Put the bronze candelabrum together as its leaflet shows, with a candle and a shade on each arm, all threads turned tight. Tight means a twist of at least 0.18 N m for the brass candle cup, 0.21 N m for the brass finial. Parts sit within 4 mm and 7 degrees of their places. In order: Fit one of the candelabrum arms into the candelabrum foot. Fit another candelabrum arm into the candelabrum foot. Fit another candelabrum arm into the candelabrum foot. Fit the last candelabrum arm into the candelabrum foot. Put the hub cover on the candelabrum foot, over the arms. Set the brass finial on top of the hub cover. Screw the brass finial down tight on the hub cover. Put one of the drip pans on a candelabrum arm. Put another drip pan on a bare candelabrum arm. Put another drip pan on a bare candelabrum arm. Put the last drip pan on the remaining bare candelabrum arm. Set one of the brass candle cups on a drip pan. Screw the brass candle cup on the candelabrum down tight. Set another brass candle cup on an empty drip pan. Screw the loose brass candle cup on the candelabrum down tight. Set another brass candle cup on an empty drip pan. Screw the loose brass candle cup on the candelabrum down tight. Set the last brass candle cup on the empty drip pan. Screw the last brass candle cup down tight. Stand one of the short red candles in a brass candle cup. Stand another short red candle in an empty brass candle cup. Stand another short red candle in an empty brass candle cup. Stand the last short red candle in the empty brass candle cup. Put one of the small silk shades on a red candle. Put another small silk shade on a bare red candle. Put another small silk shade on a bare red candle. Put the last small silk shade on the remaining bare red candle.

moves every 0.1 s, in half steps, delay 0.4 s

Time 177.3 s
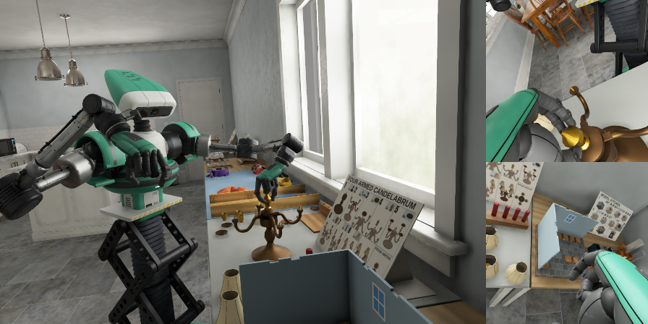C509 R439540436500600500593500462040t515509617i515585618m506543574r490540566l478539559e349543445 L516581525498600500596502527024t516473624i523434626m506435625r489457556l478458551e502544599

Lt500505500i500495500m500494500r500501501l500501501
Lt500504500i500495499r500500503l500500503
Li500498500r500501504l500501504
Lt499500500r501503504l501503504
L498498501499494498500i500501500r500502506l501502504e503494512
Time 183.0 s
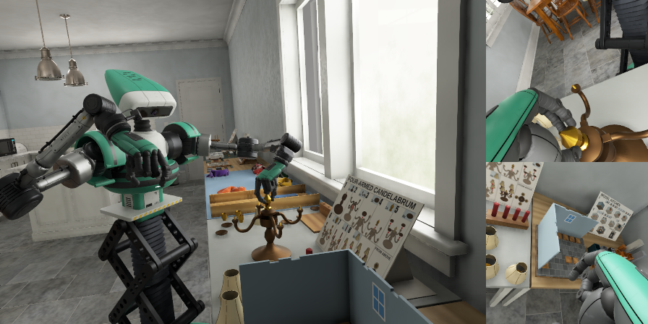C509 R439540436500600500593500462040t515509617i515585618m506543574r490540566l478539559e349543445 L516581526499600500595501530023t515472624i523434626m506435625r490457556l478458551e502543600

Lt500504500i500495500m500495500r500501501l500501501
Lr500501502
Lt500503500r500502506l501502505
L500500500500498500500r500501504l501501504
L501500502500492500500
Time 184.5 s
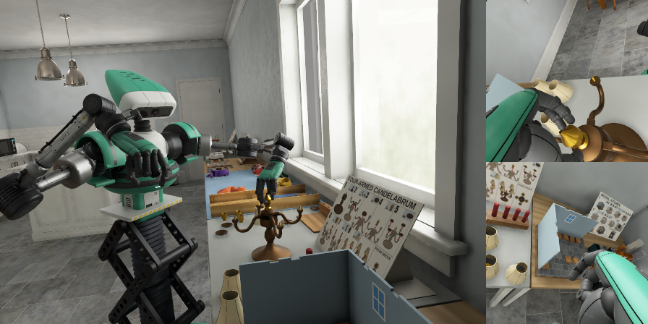C509 R439540436500600500593500462040t515509617i515585618m506543574r490540566l478539559e349543445 L517581526501600501553499585036t515479625i524427626m507428625r491460565l479461559e500544623

L497498499498396501500
L498500501498396501500
L500500500500396500500
L501498497502394499500e519502430
L501498497502396499500t500497500i500505500m500503500
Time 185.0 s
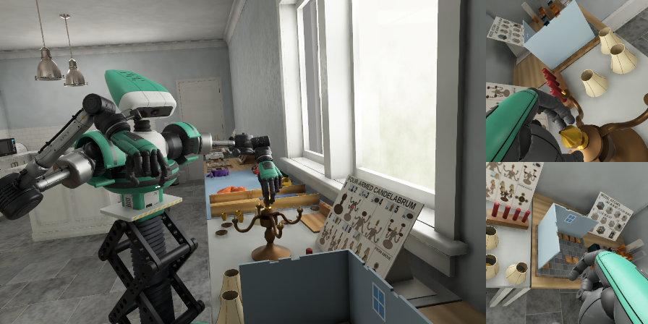C509 R439540436500600500593500462040t515509617i515585618m506543574r490540566l478539559e349543445 L516581526500600501463500593036t515479625i524427626m507428625r491460566l479461559e498541632

L500500500502402499500t500494500i500507500m500505500
L500500500503414501500i500507500m500505500
L500500500503442501500t500495500m500505500
L498500501503470501500t500497499i500503499m500501499
L499500503503492501500t502490497i499506498m499503498r499500498l500499499
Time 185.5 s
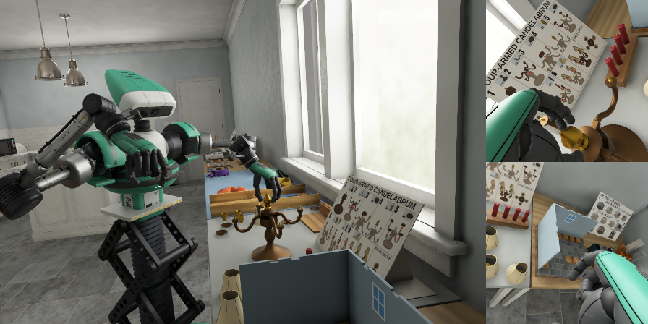C509 R439540436500600500593500462040t515509617i515585618m506543574r490540566l478539559e349543445 L516581526500600499404501527032t515477625i524430626m507430625r491460566l479461559e502542617

L499500503503514501500t502484495i499508497m499506497r499500497l500500497
L501500502500550500500m499507498l501500497e499488546
L501500502500584500500t502484496i499509498r500500497l501500497
L499500503500600500500r500500497
L499500503498604501500l500500498
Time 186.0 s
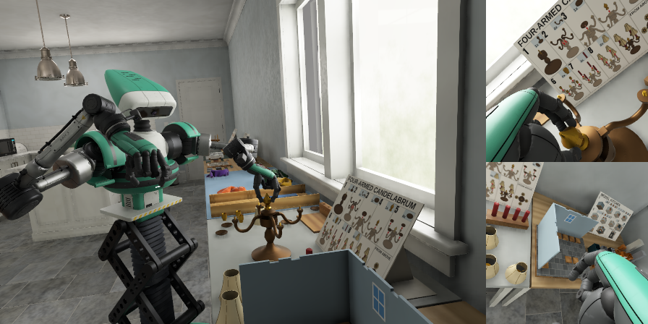C509 R439540436500600500593500462040t515509617i515585618m506543574r490540566l478539559e349543445 L516581526500600500400500493024t515473624i524435626m506433625r490460565l479461559e502544609

L500500500498606501500t500485496i498510497r500499497l500500498e482490571
L500500500498606501500
L500500500498606501500t500487496i498509497m501505498r500499497l500499498
L501500502498604501500
L501500502498604501500r500499498l500499498
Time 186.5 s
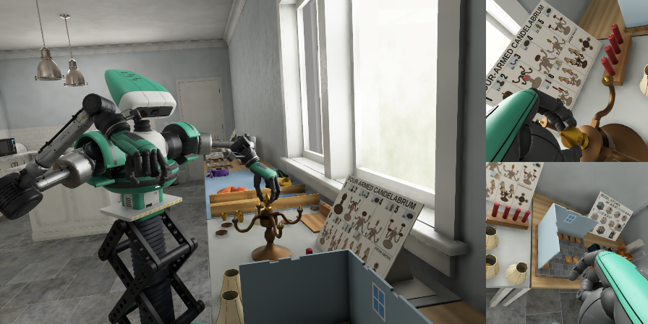C509 R439540436500600500593500462040t515509617i515585618m506543574r490540566l478539559e349543445 L516581526500600500423500564023t516472624i524434626m506434625r490460560l479461554e499541629

L502500499498604501500t500486496i499510497l500499499
L502500499498606501500r500499499l500499499
L500498500498606501500t500485496m499506498r500498499e517508427
L500498500500606500500
L502498499500604500500
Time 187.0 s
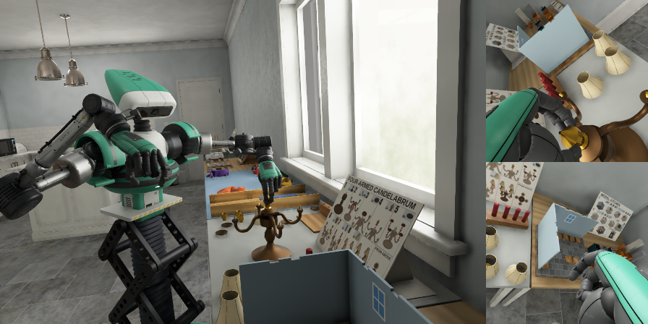C509 R439540436500600500593500462040t515509617i515585618m506543574r490540566l478539559e349543445 L516581526500600501506499600023t515472624i524434625m507434625r490459557l478459552e499542629

L500498500500596500500
L500498500500584500500t501489497i499508498m500505498
L500498500500558500500t500496499i499503499m500502499e499486441
L500498500500532500500t500501500i500499500m500499500
Lt500501500i500499500m500498500
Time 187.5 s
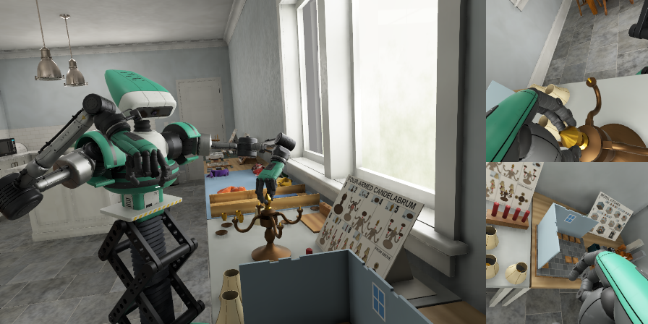C509 R439540436500600500593500462040t515509617i515585618m506543574r490540566l478539559e349543445 L516581526500600500584500555023t515472624i524434625m506434625r490457556l478459551e502544608

Lt500502500i500499500m500498500
L500500500502500499500t500502500i500498500m500498500
Lt500504500i500496500m500496500
Lm500498500
Lm500498500r500501502l501502503
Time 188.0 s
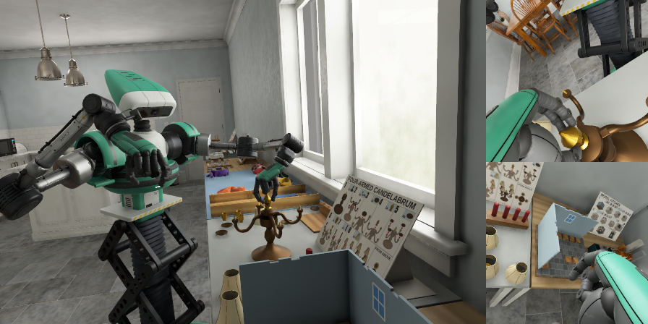C509 R439540436500600500593500462040t515509617i515585618m506543574r490540566l478539559e349543445 L516581526500600499598500521027t515474624i524432626m506432625r490457556l478459551e502542599

L500498500500494500500r500502506l501502505
L500498500500482500500t500501500r500502504l500501504
L500500500500450500500r500502506l500500502
L499500503500420500500i499500500r500501505l500500502
L501500504498402501500e497506600
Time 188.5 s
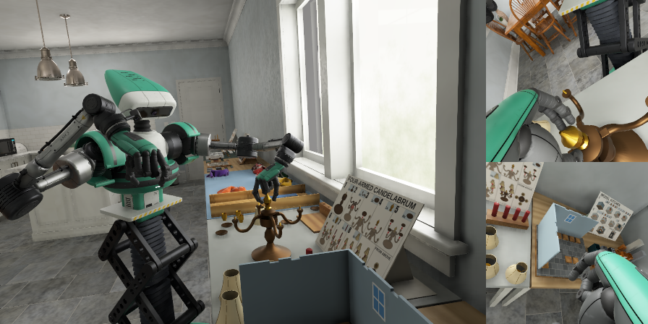C509 R439540436500600500593500462040t515509617i515585618m506543574r490540566l478539559e349543445 L516581526500600500598500522034t515478624i524428626m506429625r490458557l478460553e502542599

L499500503498398501500l500500502
L498498501498398501500r500500501
L497498499500400500500l500500502
L498498501499400498500
L498500501499400498500l501500501
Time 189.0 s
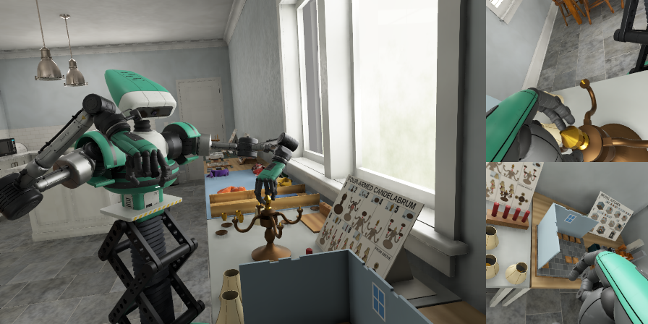C509 R439540436500600500593500462040t515509617i515585618m506543574r490540566l478539559e349543445 L517581526500600501569499573035t515478624i523428626m506428625r490460565l478461557e501543618

L498500501498400501500e493482529
L497500499498400501500
L497498499500400500500
L499500498500400500500
L501498497500398500500
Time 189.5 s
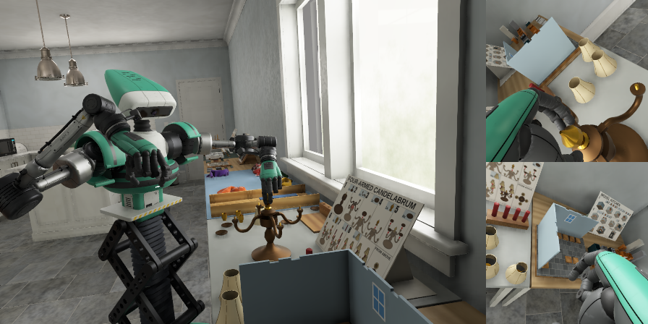C509 R439540436500600500593500462040t515509617i515585618m506543574r490540566l478539559e349543445 L516581526500600501486499599035t515478624i523428626m506428625r490460566l479461559e498540633

L502500499502398499500e518504426
L500500500502398499500
L500500500502400499500t500498501i500503500m501502501
L499500498503404501500t500496501i500506500m501504501e506500407
L500500500503414501500t500495500m500505500e504476418
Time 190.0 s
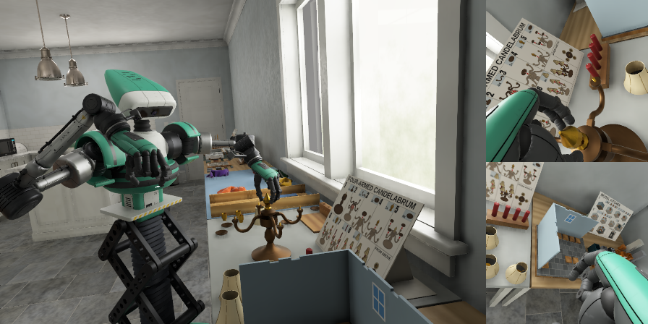C509 R439540436500600500593500462040t515509617i515585618m506543574r490540566l478539559e349543445 L516581526500600499414500551035t515478624i523428626m506428625r490460566l479461559e501541623

L498500501503440501500t500494500i500505500m500506500e502468444
L498500501503468501500t500496499i500502499m500502499
L499498503503494501500t501490497i500505498m500504498r500500498l500500499e501484490
L499500503501516502500t502485496i499507498m499507497r500500497l500500497e503476512
L501498502501552502500t502484496i499508498m499508497e504470546
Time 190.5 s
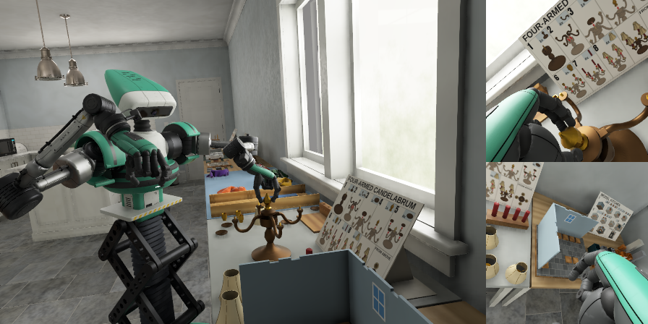C509 R439540436500600500593500462040t515509617i515585618m506543574r490540566l478539559e349543445 L516581526501600499404500472027t515475625i523433626m506433625r490460566l479461559e503538603

L499498503500584500500t501484496i499509498r500500497l501500498
L499498503498602501500r500500497l501499498
L499500503498606501500l501499498
L500500500500608500500r500500497l500500498
L498498501500606500500l500500498
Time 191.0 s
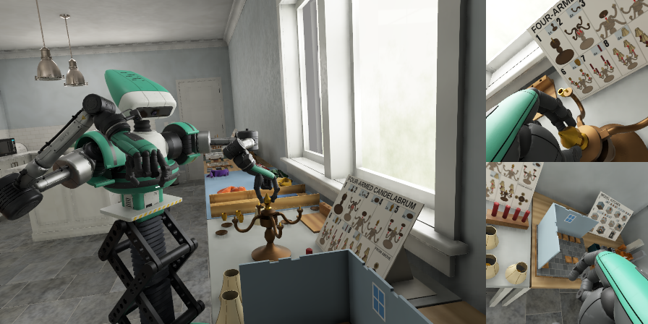C509 R439540436500600500593500462040t515509617i515585618m506543574r490540566l478539559e349543445 L516581526500600500401500488023t515473624i524435625m506434625r491460563l479460557e503533610

L501498502498604501500t500485496i498508498r499499497l500500498
L501498502497602502500
L501498502497600499500t500487496m500506498l500499498
L503498501497598499500r500499499
L503498501498600501500l500499499e508508476
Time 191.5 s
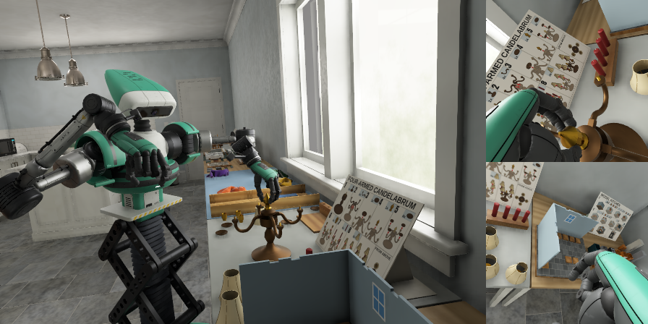C509 R439540436500600500593500462040t515509617i515585618m506543574r490540566l478539559e349543445 L516581526500600501432499573023t515472624i524434625m506434625r491460559l479460553e499534631

L503498501498604501500r500499499
L502498499498606501500
L502498499498606501500
L502498499500608500500t500486496r500499499e514506405
L502498499500608500500
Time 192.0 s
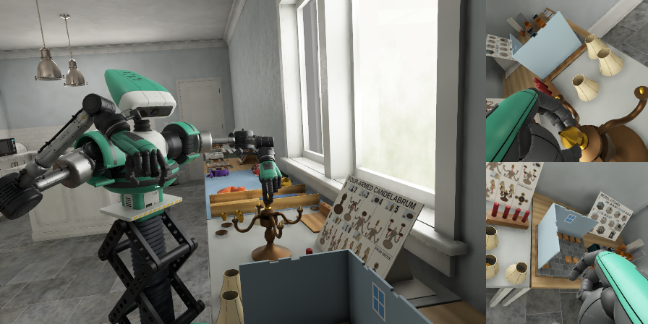C509 R439540436500600500593500462040t515509617i515585618m506543574r490540566l478539559e349543445 L516582526500600501514499599023t515472624i523434626m506434625r490459557l478458551e500536629

L502498499501602502500e503488395
L499498498501592502500t499487497
L499498498500568500500t500494499i500504499m500503499
L500498500500540500500t501500500i500499500m500499500
L500498500500518500500t500501500
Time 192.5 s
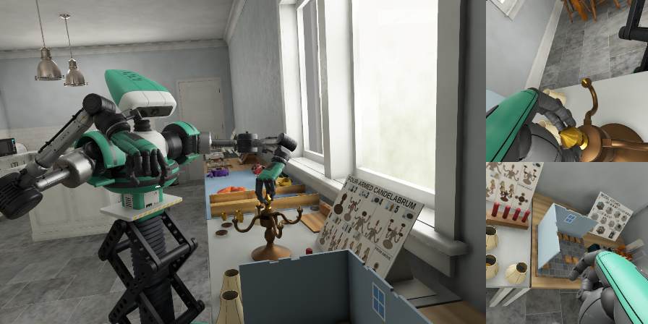C509 R439540436500600500593500462040t515509617i515585618m506543574r490540566l478539559e349543445 L516582526500600500588500547023t516472624i523434626m506434625r490457556l478458551e503538606

Lt499502500i500498500m500498500
Lt499502500i500498500m500498500
Lt500503500i500496500m500496500
Lt500504500r500501504l500502504
Lr500501503l500501503
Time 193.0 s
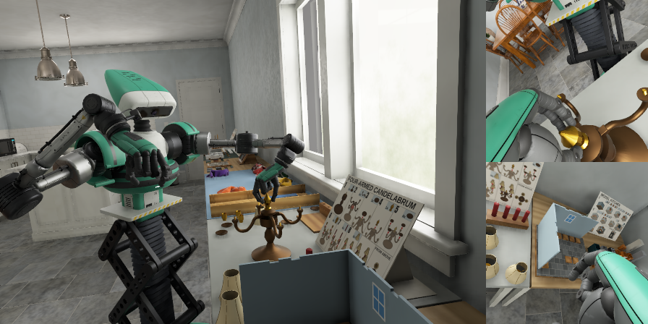C509 R439540436500600500593500462040t515509617i515585618m506543574r490540566l478539559e349543445 L516581526500600499600500506026t516474624i524432626m506433625r490457556l478458551e502537596

Lr500502507l501502506
L500500500500496500500m501499500r500501504
L498500501500488500500r500500504l500500503
L499500503500460500500r500500502l500500502e506498542
L499500503500424500500r500500502l500500502
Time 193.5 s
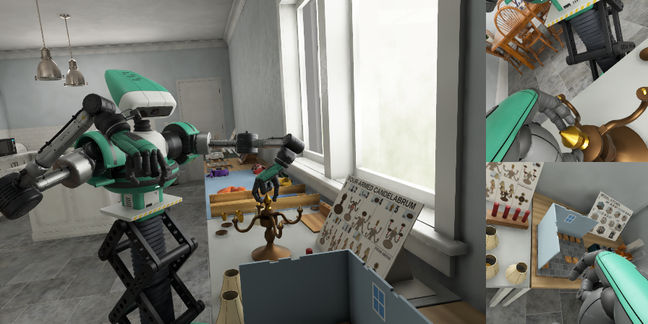C509 R439540436500600500593500462040t515509617i515585618m506543574r490540566l478539559e349543445 L516581526500600500600500506035t516478624i524428626m506428625r490459559l478460554e502537596

L501498502500402500500r500500502
L499500503500396500500e497500605
L499498503498394501500
L498498501498394501500
L498496501498396501500
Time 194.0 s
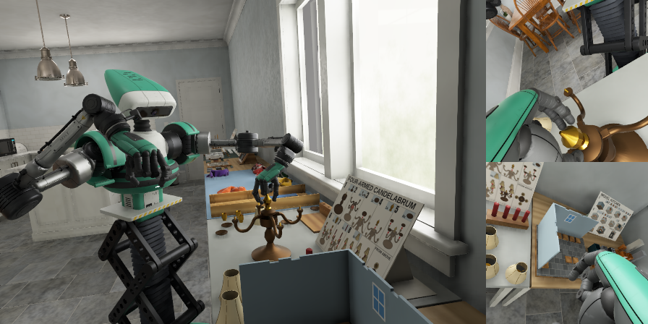C509 R439540436500600500593500462040t515509617i515585618m506543574r490540566l478539559e349543445 L516582526501600500591499542036t516478624i524428626m507428625r490459565l479461559e503538609

L498498501497398499500e482476564
L498500501497402499500
L497498499498404501500
L497500499501402502500e499502503
L497498499500400500500
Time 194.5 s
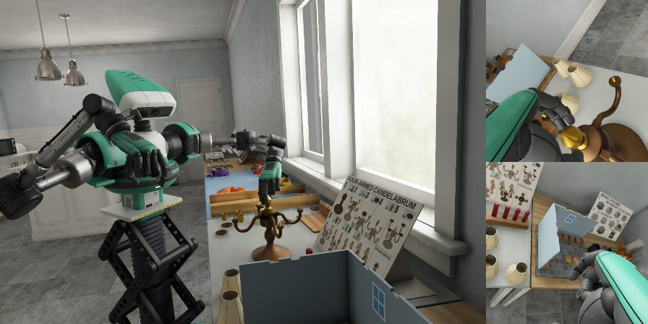C509 R439540436500600500593500462040t515509617i515585618m506543574r490540566l478539559e349543445 L516582526500600501520499598036t516478624i524428626m507428625r490459566l479461560e499535630

L499498498500396500500
L501498497502394499500
L501500497502394499500
L500500500502394499500t499500500e517492410
L500500500502398499500t499495500i500506500m500505500
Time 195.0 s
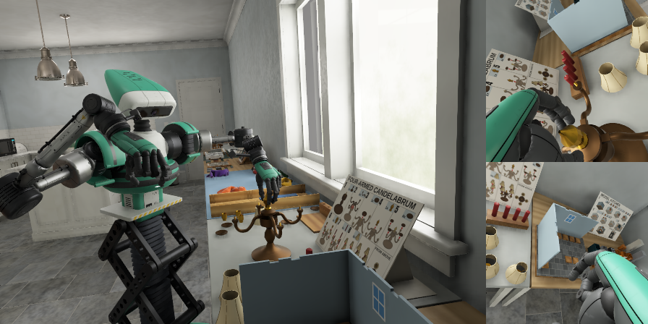C509 R439540436500600500593500462040t515509617i515585618m506543574r490540566l478539559e349543445 L516582526500600500437500578036t516478624i524428626m507428625r490459566l479461560e500534630

L500498500504406499500e506494407
L500500500503424501500t500495500i500507500m500505500e501488425
L500498500503452501500t500495500m500505500
L498500501503478501500t501494499i500503499m500502499e499486477
L498500501502500499500t502489497i499505498m499504498r500500497l501500497
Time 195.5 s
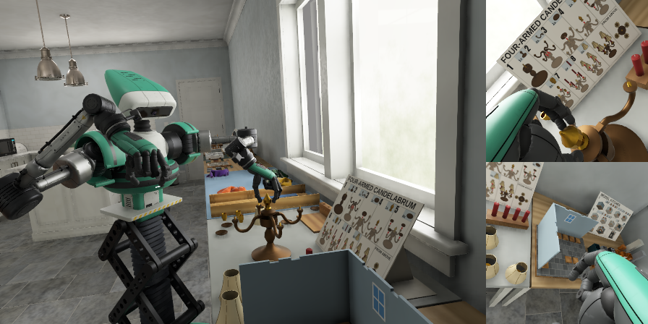C509 R439540436500600500593500462040t515509617i515585618m506543574r490540566l478539559e349543445 L516582526500600499400500497030t515476624i524431626m507430625r490459566l479461560e503533609

L499500503500528500500t502488497i499506498
L499498503501566502500t502488497i499508498m500506498r500500497
L499498503501592502500t501486496i499510498m500507498r500500497l501500498
L499500503498604501500t501485496l500500498
L499500503498606501500r500500497l500500498
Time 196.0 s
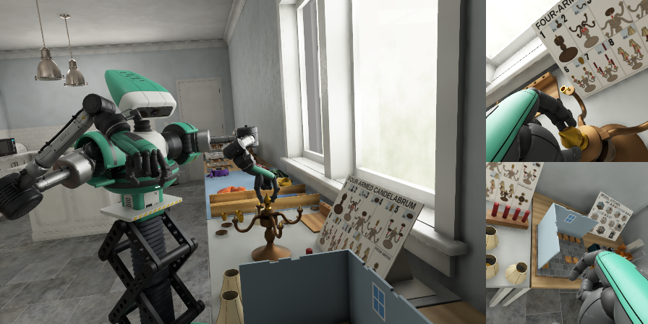C509 R439540436500600500593500462040t515509617i515585618m506543574r490540566l478539559e349543445 L516582526501600500404501472023t515472624i524434626m506434625r490459564l479461558e503530605

L498498501498606501500t500486496i498509497m500506498r500500497l500500498
L498500501498606501500t500488497i498508498m500505499l500499498
L500500500497604499500t500489497r499499498l500499498e484500551
L501498502497600499500t500490498m500505499r499499498l500499498
L501498502498598501500t500491498i499507498
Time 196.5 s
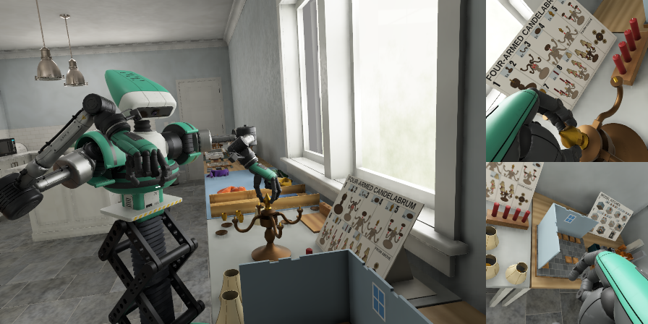C509 R439540436500600500593500462040t515509617i515585618m506543574r490540566l478539559e349543445 L516582526500600501414499551022t516472624i525435626m506434625r491459560l479461555e501532626

L501500502498596501500m500504498r500499499l500499499
L502500499498600501500t500493498i499506498
L502500499498604501500r500498499
L502498499498606501500m500503499r500499500
L500498500500606500500t500490497i499507498m500504499e516510415
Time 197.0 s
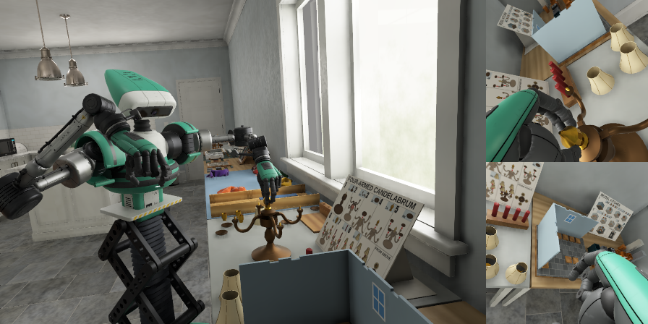C509 R439540436500600500593500462040t515509617i515585618m506543574r490540566l478539559e349543445 L516582526500600501487499599023t515472624i524434626m506434626r490459557l478459552e499533632

L500500500500606500500t500488497i499509498m500505499
L500498500501604502500t500488497m500506498r500500499
L500498500501596502500t500488497e500488402
L500498500500582500500t500491498i499506498m500504498
L500498500500556500500t500497500i500502500m500501500r500500501
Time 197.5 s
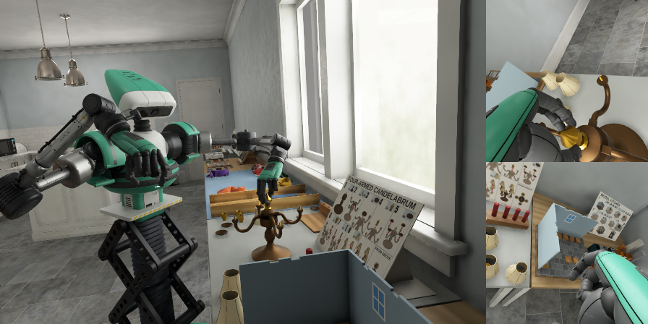C509 R439540436500600500593500462040t515509617i515585618m506543574r490540566l478539559e349543445 L516582526501600500571499570023t515472624i524434626m506434625r490457556l478459551e503537614

L500498500500530500500t500501500i500499500m500499500
Lt500501500i500498500m500498500
Lt500502500i500498500m500498500
Lt500502500i500498500m500497500
Lt500505500i500494500m500495500r500501501l500501501
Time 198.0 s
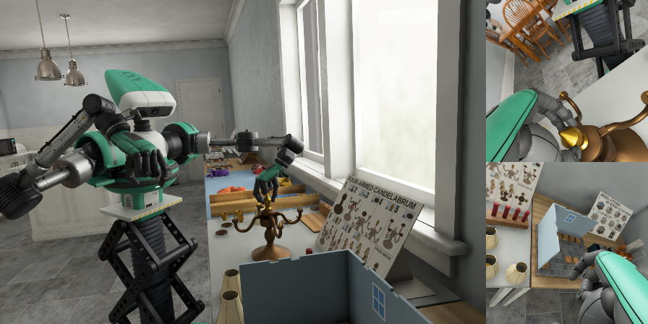C509 R439540436500600500593500462040t515509617i515585618m506543574r490540566l478539559e349543445 L516582526500600500600500509024t515473625i525434626m506434625r490457556l478459551e502535596

Lt500504500i499495500m500497500r500502503l500501503
Li499497499m500498500r500503504
Li499500499r500501506l501501505
L500500500500494500500
L500500500500480500500r500499503l500500503
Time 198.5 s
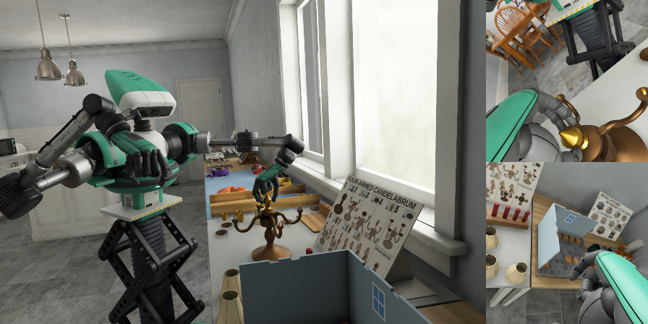C509 R439540436500600500593500462040t515509617i515585618m506543574r490540566l478539559e349543445 L516582526500600500600500506033t515477625i525429626m506428625r490458557l478459552e502535596

L500500500500446500500r500500502l500500502e506498553
L498500501500414500500r500500502
L499500503500400500500
L499500503500396500500l500500501e495496601
L499498503498396501500
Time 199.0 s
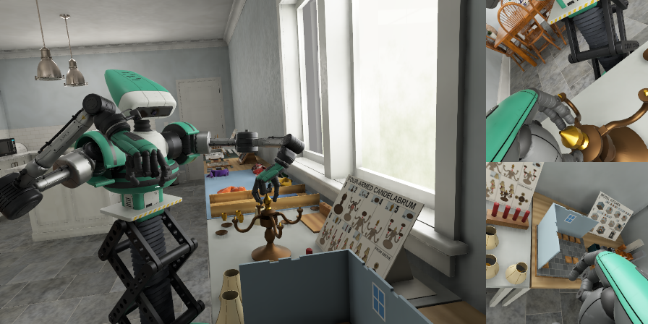C509 R439540436500600500593500462040t515509617i515585618m506543574r490540566l478539559e349543445 L516582525500600500599500517036t515478624i523428625m506428625r490460564l478460558e503535601

L498498501498398501500
L498498501497400499500
L498498501499402498500e484474556
L497498499498404501500
L497498499498406501500
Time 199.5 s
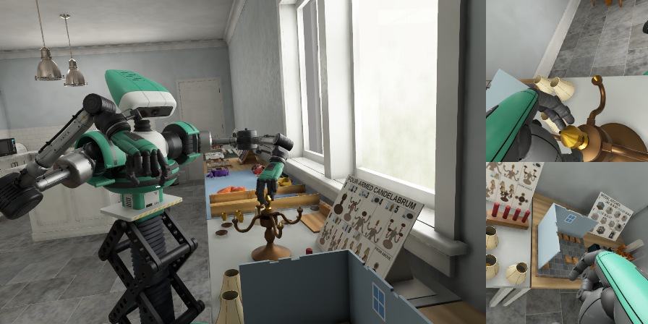C509 R439540436500600500593500462040t515509617i515585618m506543574r490540566l478539559e349543445 L516582526500600501549499587036t515478624i523428625m506427625r490460566l478461559e501534625

L497500499500404500500
L500498500500402500500
L499500498500400500500e513490458
L502500499502398499500
L502498499502396499500
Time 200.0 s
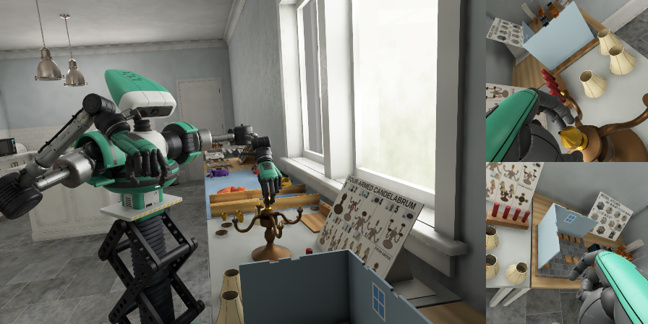C509 R439540436500600500593500462040t515509617i515585618m506543574r490540566l478539559e349543445 L516582526500600500466500594036t515478624i523428625m506427625r490460566l478461559e499529633

L500500500502396499500t500498500m500501500e516496408
L500500500502402499500t500495500i500504500m500505500
L500500500503410501500t500495500
L500498500503432501500t500495500i500504500m500505500e501500432
L498500501503460501500t500496500i500504500m500505500
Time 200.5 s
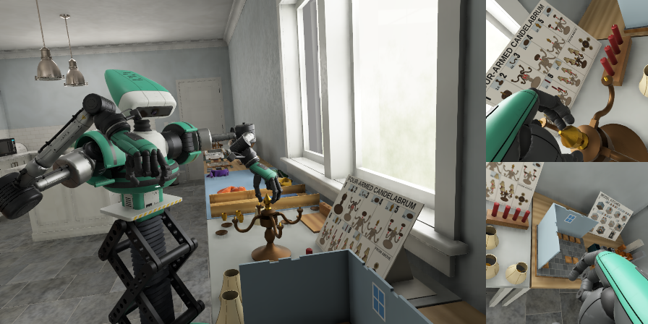C509 R439540436500600500593500462040t515509617i515585618m506543574r490540566l478539559e349543445 L516582526500600499405500532036t515478624i523428625m506428625r490460566l478461559e502528618

L498500501503486501500t501500500i500504500
L498500501501506502500t501498499i500499500m500501499
L500500500501540502500t501491497i500502499m500503498r500500499l501500499
L500500500500574500500t501485496i499505498m500506497r500500497l501500497
L501500502500596500500t501483495i499508498m500508497e494496590
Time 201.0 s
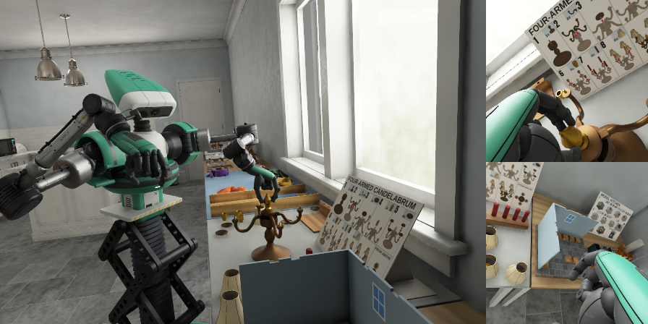C509 R439540436500600500593500462040t515509617i515585618m506543574r490540566l478539559e349543445 L516582526501600499404500474025t514473625i524433625m506434626r490460566l478461559e503528604

L499498503498602501500r500500497l501500497
L500498500498602501500r500500497
L500498500497602499500r500500497l500500498e481504577
L500498500497600499500r500500497l500500498
L500498500498596501500
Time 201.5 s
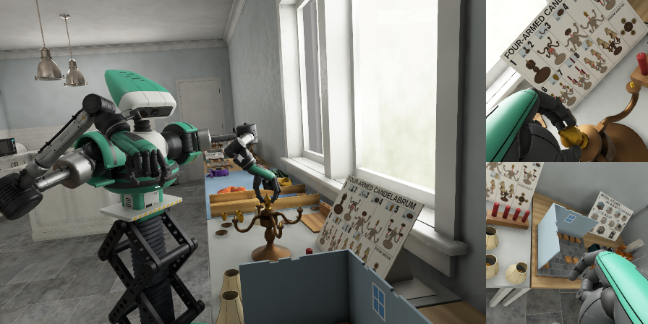C509 R439540436500600500593500462040t515509617i515585618m506543574r490540566l478539559e349543445 L516582526500600501404500527022t516471624i524433625m506435625r490460563l479460557e502528620

L500498500498594501500r500499497l500499498
L502498499497594499500
L502498499499596498500
L499498498500598500500t500485495r499499499l500499499
L499498498500602500500e516516444
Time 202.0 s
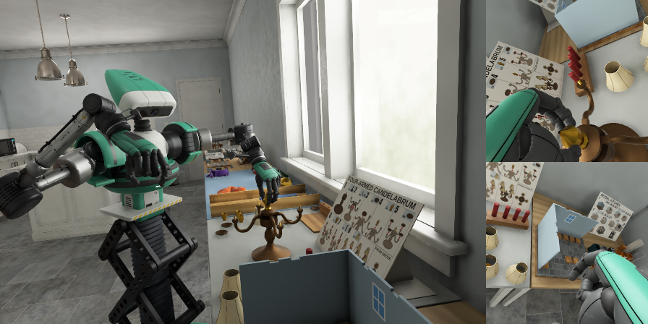C509 R439540436500600500593500462040t515509617i515585618m506543574r490540566l478539559e349543445 L516582526500600501460499592022t515471624i524433625m506434625r491460559l479460554e499530633

L499498498500604500500
L499498498500604500500t499485496r500499499l500499499
L499498498500604500500e512506401
L499498498500602500500
L499498498500594500500
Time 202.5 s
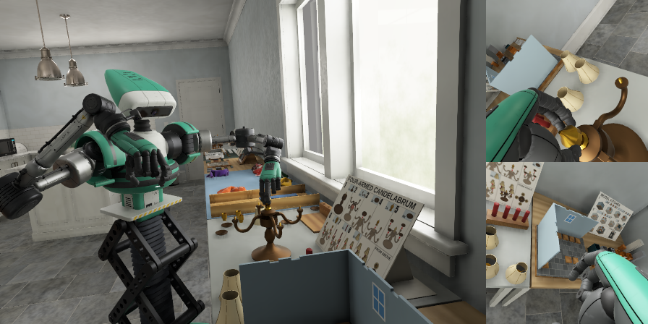C509 R439540436500600500593500462040t515509617i515585618m506543574r490540566l478539559e349543445 L516582526500600500545500590022t516471624i524433625m506435625r490458557l478459552e502534622

L497498499502578499500t499491498i499504499m500505499
L497498499502552499500t500498500i500501500m500501500
L498498501502526499500t500501500i500499500m500499500e497490471
L498498501502510499500t500501500i500498500m500498500
Lt499501500i500498500m500497500
